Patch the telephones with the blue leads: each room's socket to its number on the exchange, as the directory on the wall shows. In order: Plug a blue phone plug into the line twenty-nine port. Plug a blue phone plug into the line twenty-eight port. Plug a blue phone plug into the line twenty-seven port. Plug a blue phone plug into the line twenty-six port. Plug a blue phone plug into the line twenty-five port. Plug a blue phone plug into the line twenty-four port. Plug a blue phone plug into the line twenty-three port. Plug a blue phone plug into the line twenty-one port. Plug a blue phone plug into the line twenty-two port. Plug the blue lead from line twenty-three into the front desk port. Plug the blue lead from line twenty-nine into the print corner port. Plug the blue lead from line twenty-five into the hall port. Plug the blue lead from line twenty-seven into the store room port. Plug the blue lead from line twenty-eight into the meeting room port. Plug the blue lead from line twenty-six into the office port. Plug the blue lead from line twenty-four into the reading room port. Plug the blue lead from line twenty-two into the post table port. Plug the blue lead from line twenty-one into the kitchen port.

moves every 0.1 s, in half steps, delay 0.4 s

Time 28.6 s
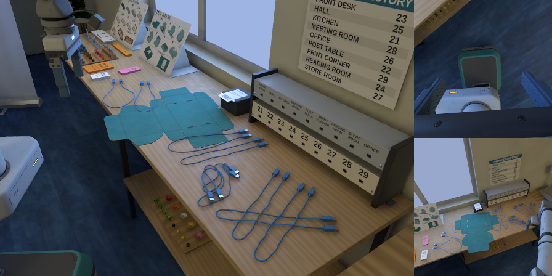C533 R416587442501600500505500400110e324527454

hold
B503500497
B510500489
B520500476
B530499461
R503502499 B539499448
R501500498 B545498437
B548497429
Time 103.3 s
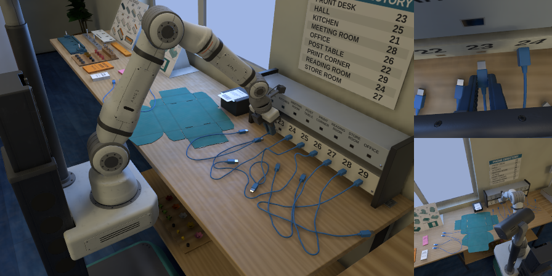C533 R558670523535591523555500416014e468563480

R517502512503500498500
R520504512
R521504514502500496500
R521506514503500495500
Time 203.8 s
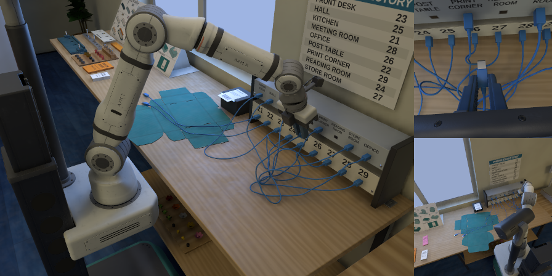C533 R571640471534591524557500418014e463558460

R528504513500500500500
R512498509
hold
hold
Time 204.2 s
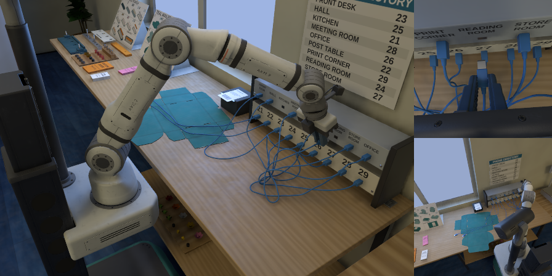C533 R587646471536591523555500416014e477566460

hold
R511498504
R519498508500498500500
R521500511
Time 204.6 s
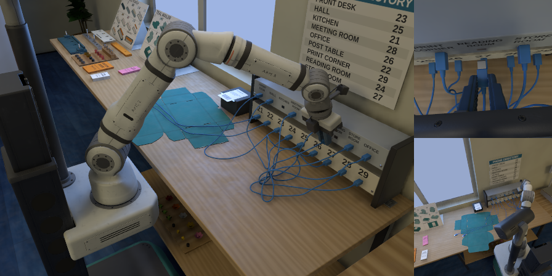C533 R590646472536591523555500416014e480568460

R517500509
R515498509500500497500
R515502509
R517504512503500498500
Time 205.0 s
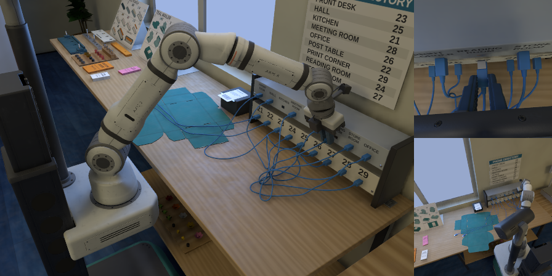C533 R592646474535591524555500417014e482569461

R518506514503500498500
R521506514502500496500
R521508514502500496500
R522508516
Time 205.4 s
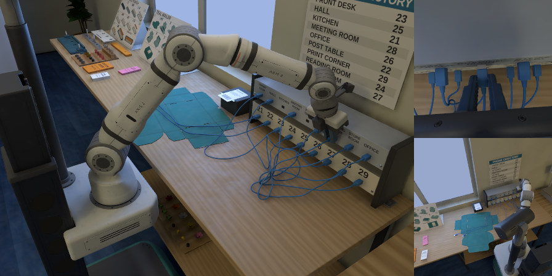C533 R595646475536590524555500417014e484571461

hold
R517506512502500496500
R511504507500500497500
R504502502499500498500
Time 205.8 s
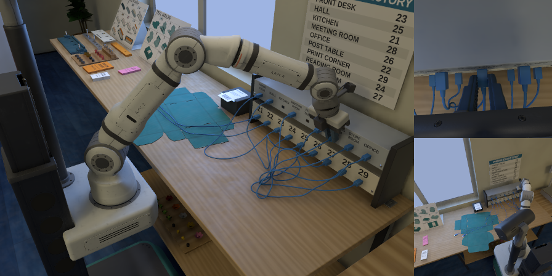C533 R596646476536590524555500417014e486572462

R499500498
R496500498498500501500
hold
hold
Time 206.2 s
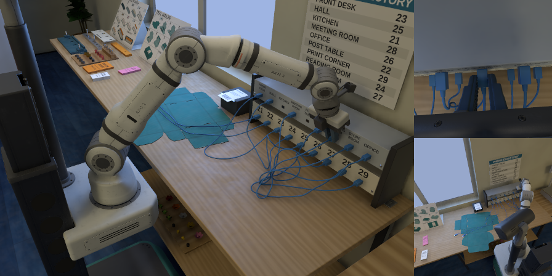C533 R596646476536590524555500416014e486572462

R497500500500500500511
hold
hold
hold
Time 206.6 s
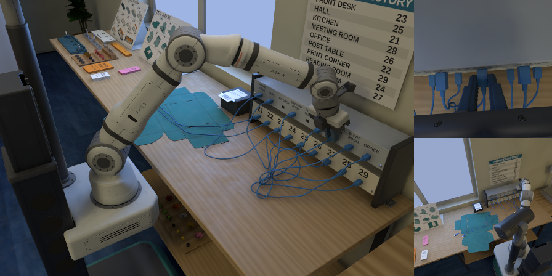C533 R596646476536590523555500416014e485571462

R498496497
R486482496
R469466496500498500500
R441464503500492500500
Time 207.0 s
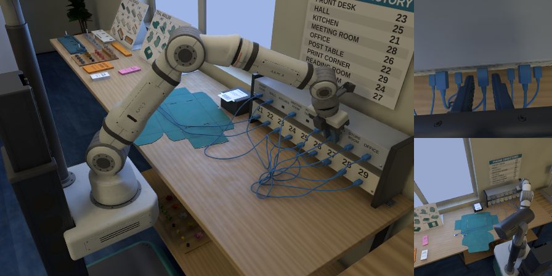C533 R596646476536590523555500416025e485571462

R419474513500488500500
R402486521500484500500
R397492525500480503500
R397496528500478503500
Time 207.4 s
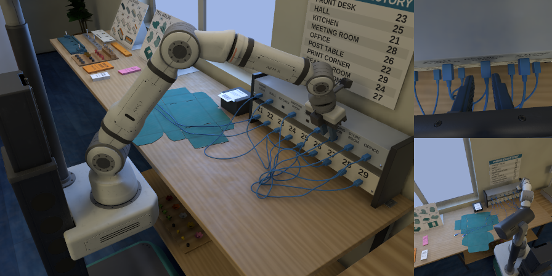C533 R591641475536590524556500417025e482569461

R399498531500476500500
R400498538500474500500
R404500543501472502500
R407502550501470502500
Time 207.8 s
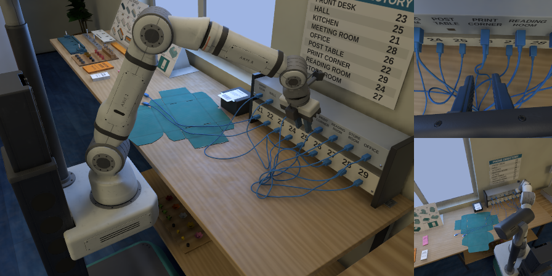C533 R571639480532591528566500425025e466559462

R411504555500470503500
R414506562498470501500
R419508566500468500500
R422508569501466502500
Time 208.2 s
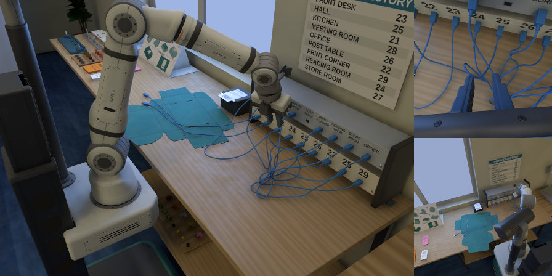C533 R550639488527590534579500439025e450554463

R422508569501466502500
R423510571501466502500
R420508570500464500500
R422510572500464500500
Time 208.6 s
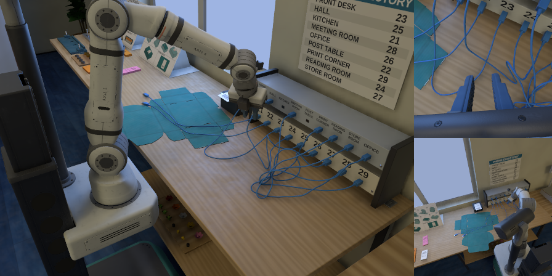C533 R532640501518591538591499458025e439551464

R423508571501464502500
R423508571501464502500
R422510569501464502500
R420510570501464502500
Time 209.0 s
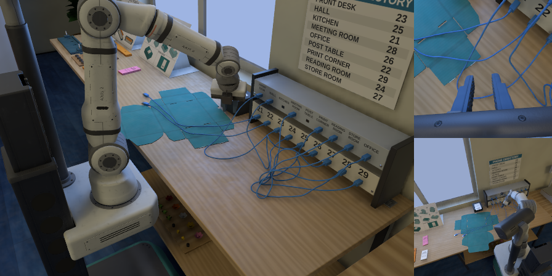C533 R516642516508591541599499483025e432550464

R423510571501464502500
R424514572500464500500
R426516574500466500500
R426518574501466502500
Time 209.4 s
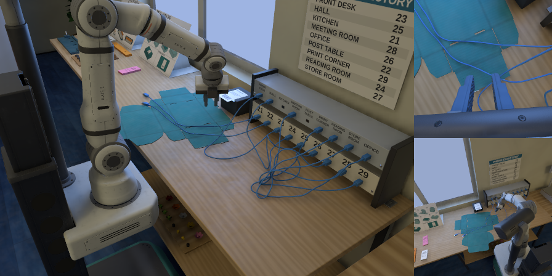C533 R499645531496591542600500509025e429550465

R427518572501466502500
R428520574501468502500
R430522576501468502500
R431526577501470502500
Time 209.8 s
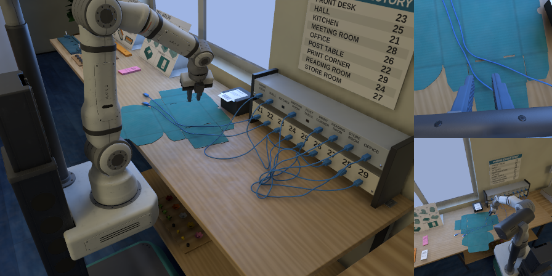C533 R483648547486591539594500534025e430550468

R432528576500470500500
R432528576500472500500
R434530577501474502500
R434530577501474502500
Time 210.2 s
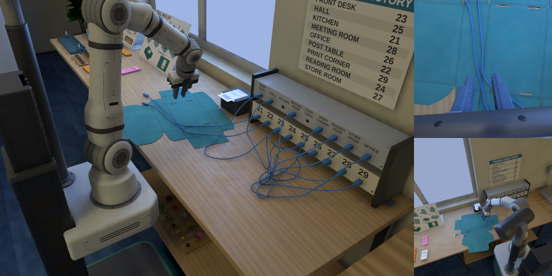C533 R467652562476591535583500556025e434552476

R434530577503476500500
R432530576503478500500
R434532575500482500500
R439540571500484500500
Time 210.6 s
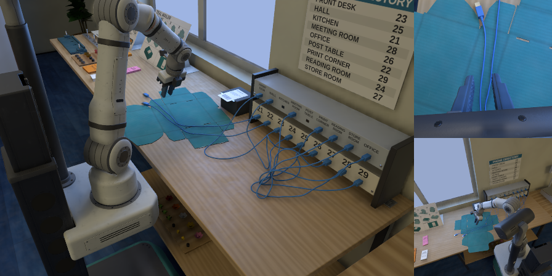C533 R454658576470591530572501570025e437555489

R443546563501488502500
R458546543501494502500
R473540524
R487524510
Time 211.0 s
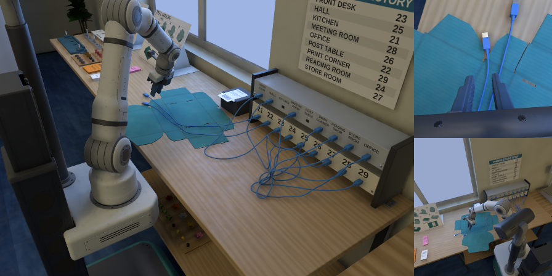C533 R440664592466591524559500581025e437560504

hold
hold
R502500499
R500502500
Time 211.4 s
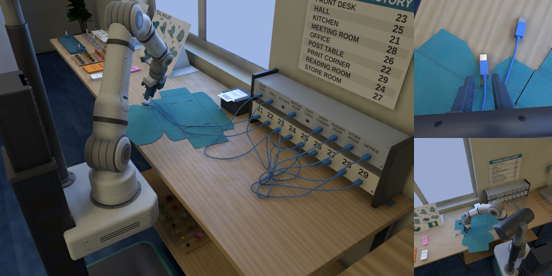C533 R430674602464591522554500584025e435566515

R497512502499502498500
R494522505499502496500
R491528507498502494500
R491530507498502497500
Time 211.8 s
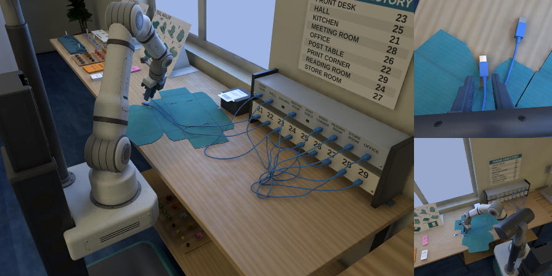C533 R430675602464591523554500584025e435567516

R492528506
R494520505
R494510502
hold
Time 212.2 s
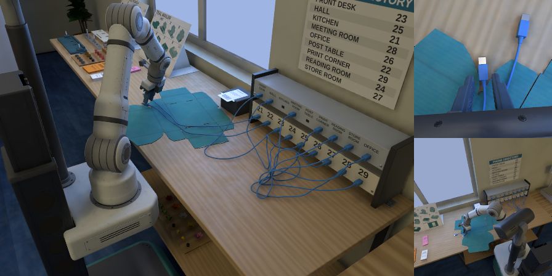C533 R428679603467592522555500583025e434568518

hold
hold
R500498500500500500475
hold
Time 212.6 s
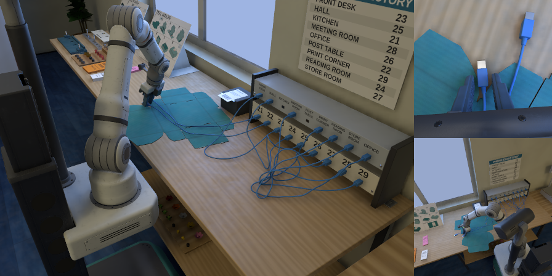C533 R427683604467592522556500583025e434570521

hold
hold
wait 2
R505490496500502500500
R511474491
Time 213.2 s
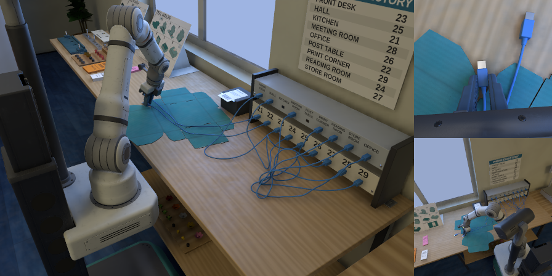C533 R427683604467592522556500583014e434570521

R519452482500506500500
R526434472500512500500
R533426458500518500500
R542424449500522500500
R546432439500526500500
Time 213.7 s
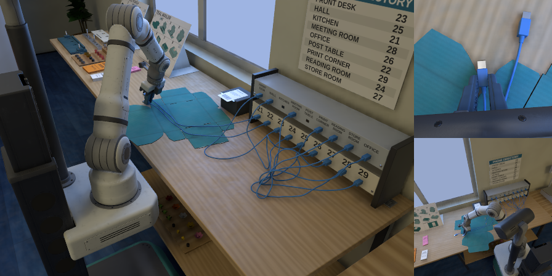C533 R429680603467592523557500582014e434569519

R551446429500528500500
R553458422498532501500
R555468418497534500500
R556474416499534498500
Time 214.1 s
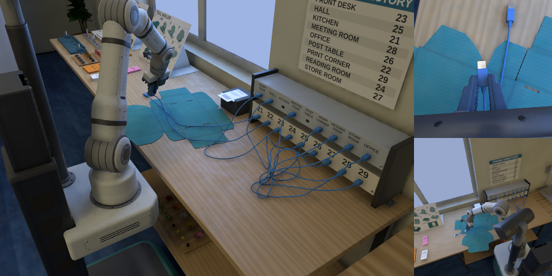C533 R437664594471592527568500573014e434561505

R556476416500536500500
R555476418500536500500
R554476420499536498500
R552476421499538498500
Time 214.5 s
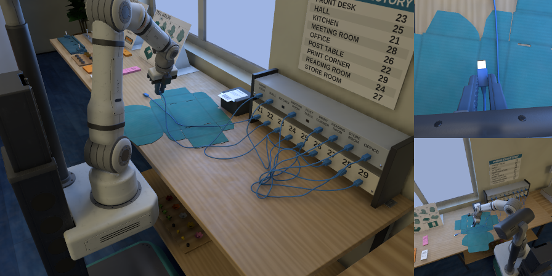C533 R448656577478592533583500555014e433554486

R552478424500538500500
R554480427500538500500
R556480428499536498500
R557482430499536498500
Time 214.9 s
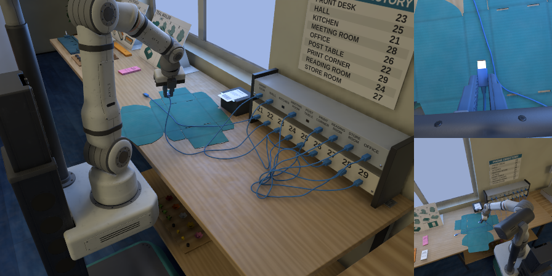C533 R459651559487591539595500531014e428550470

R558484431498538501500
R562484433498538501500
R565484434499538498500
R566486435499538498500
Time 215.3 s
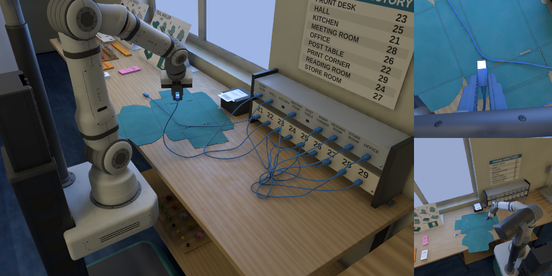C533 R469647546497591541600500508014e420550457

R570488437499538498500
R576490438499536498500
R579490438499536498500
R583492437500538500500
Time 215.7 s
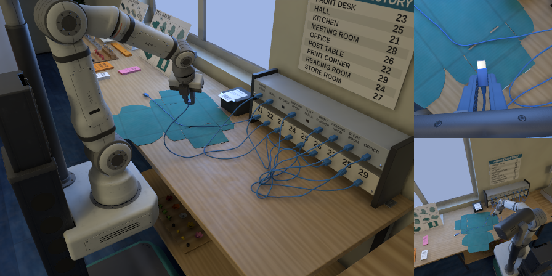C533 R484643529509591540597501477014e413551453

R587492439500538500500
R591494441499536498500
R592496443499534498500
R594498444499532498500
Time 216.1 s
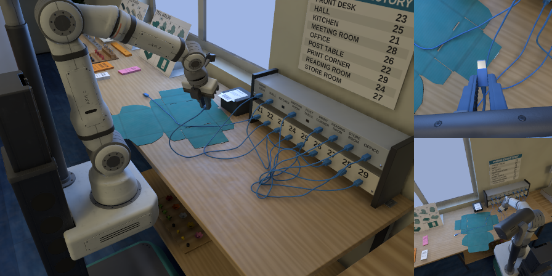C533 R499641516519591536588501452014e412551455

R594498444499530498500
R596498447499528498500
R599500451499524498500
R602504461499518498500
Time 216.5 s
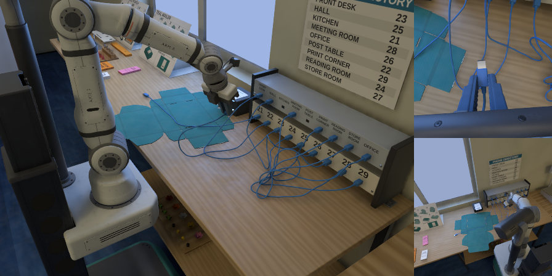C533 R517639503528591531572501431014e418550460

R603506475499512498500
R605512491
R606516506502502499500
R598524517
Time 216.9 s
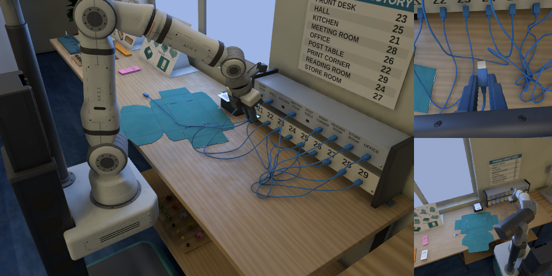C533 R535639494533591525560500420014e431550463

R581532525
R565528528
R551514526
R532500518
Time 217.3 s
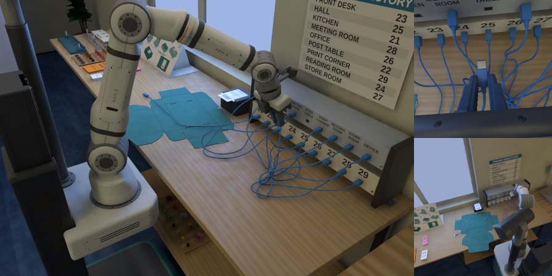C533 R557641491534591523555500416014e451554465

R515498509
hold
hold
hold
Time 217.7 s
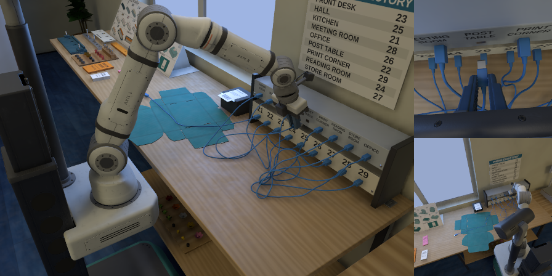C533 R572646497535591523555500416014e466560468

hold
R509496505
R519494511
R523496513500502500500
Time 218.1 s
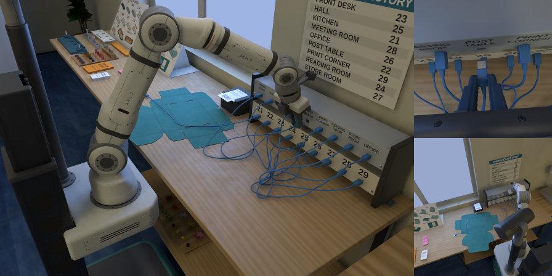C533 R573646497535591523555500416014e467561469

R517498509
R515500509
R515502509500500497500
R520504512
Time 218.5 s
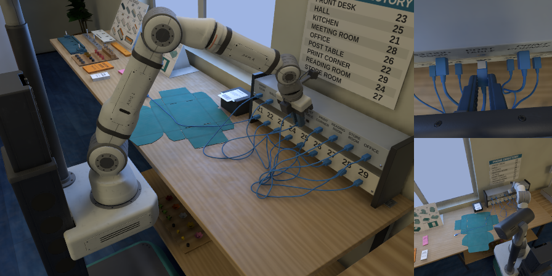C533 R576646499535591523555500416014e469561470

R521504514502500496500
R524506517
R524508517503500495500
R522508516
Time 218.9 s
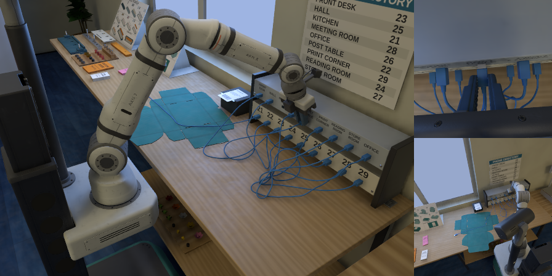C533 R579645500536591523554500416014e472563471

hold
R517506512
R511504507502500496500
R504502502500500500500
